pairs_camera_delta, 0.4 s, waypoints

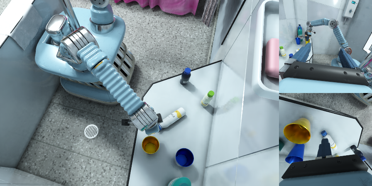R 61 130 846, 22 25 94, -25 -92 30, 0. L 71 -484 870, -44 85 -30, -90 -39 21, 94. Camera 955, -3 -42 -91

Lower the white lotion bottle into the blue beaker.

R: position x=+18 y=-4 z=+8 rotation rx=-11.1 ry=-13.8 rz=-15.3 | L: position x=+0 y=+0 z=+0 rotation rx=-0.1 ry=+0.1 rz=+0.0
